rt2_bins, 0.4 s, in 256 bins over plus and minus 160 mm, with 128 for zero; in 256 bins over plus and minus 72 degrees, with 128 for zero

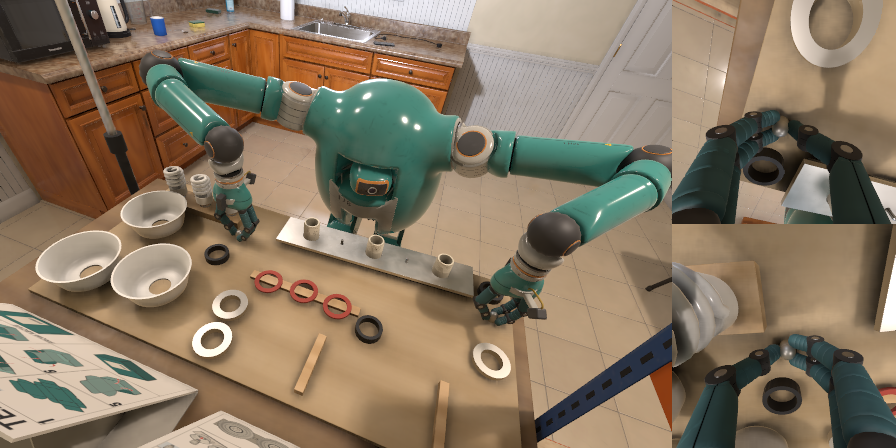R 386 -240 912, 0 0 -100, 1 100 0, 7, tips 0 -11 144, 12 13 145, -12 13 145. L 374 363 910, -2 0 -100, 33 -94 0, 7, tips 0 11 144, 12 -12 146, -12 -12 146. Base. Camera 864 139 1462, -73 -20 -65, -35 93 9

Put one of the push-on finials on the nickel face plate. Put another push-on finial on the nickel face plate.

0 127 133 140 128 128 132 255 128 128 128 128 127 128 128 127 128 128 128 136 128 128 128 255 128 129 129 128 127 128 128 128 128 128 128 128
